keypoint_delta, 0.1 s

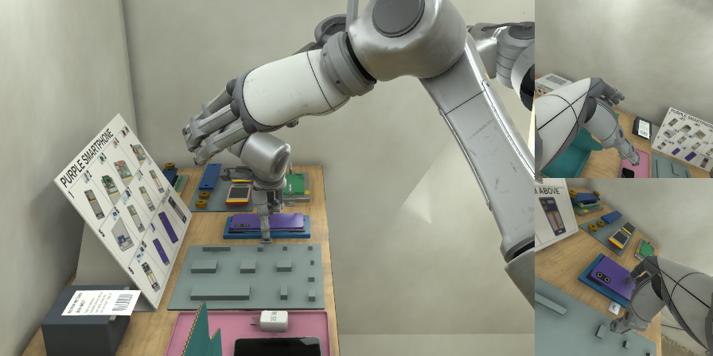R -29 617 1298, -1 100 1, 5 -1 100, 54, tips 11 4 134, 15 101 134, 7 47 80, -11 43 71. L -35 212 717, -33 62 71, 89 -5 46, 104, tips 9 10 133, 25 -112 135, 7 -113 135, -11 -113 131. Base. Camera 653, -1 36 93, 100 4 0

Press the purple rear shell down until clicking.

R500517508503496491502503482t500500500i503495502m500500500r500500499 L498500502500500499500500499 B500500500
